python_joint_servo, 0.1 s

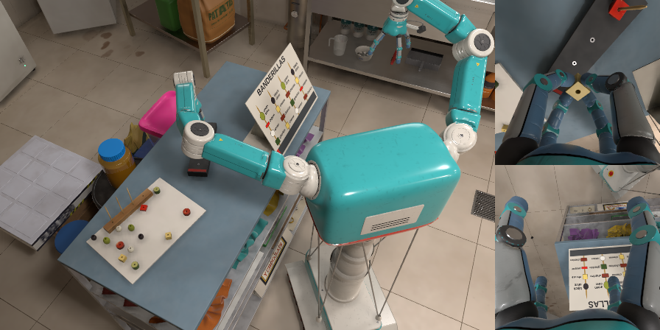R joints 117 56 -69 78 -62 115 146, 439 -204 399, 0 0 -100, 0 100 0, 126, tips 0 -73 123, 72 0 123, 0 72 123, -72 0 123. L joints 93 85 -91 72 -72 88 -22, 486 543 172, 1 -1 -100, 89 -45 1, 15, tips 0 14 123, 14 0 123, 0 -14 122, -15 0 122. Torso joints 445. Base. Camera -676 528 1313, 62 -10 -78, -22 -97 -5
right.servo_j([2.041, 0.975, -1.205, 1.368, -1.076, 2.011, 2.554])
right.gripper.move(0.126)
right.move_thumb(0.000, -0.073, 0.123)
right.move_index(0.072, 0.000, 0.123)
right.move_middle(0.000, 0.072, 0.123)
right.move_ring(-0.072, 0.000, 0.123)
left.servo_j([1.615, 1.481, -1.597, 1.256, -1.254, 1.533, -0.387])
left.gripper.move(0.015)
left.move_thumb(0.000, 0.014, 0.123)
left.move_index(0.014, 0.000, 0.123)
left.move_middle(0.000, -0.014, 0.122)
left.move_ring(-0.015, 0.000, 0.122)
torso.move(0.445)
base.move(0.000, 0.000, 0.000)

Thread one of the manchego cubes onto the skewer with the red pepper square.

left.servo_j([1.639, 1.308, -1.583, 1.031, -1.256, 1.584, -0.347])
left.gripper.move(0.000)
left.move_thumb(0.000, 0.004, 0.117)
left.move_index(-0.002, 0.000, 0.114)
left.move_middle(0.000, 0.002, 0.114)
left.move_ring(-0.001, 0.000, 0.114)
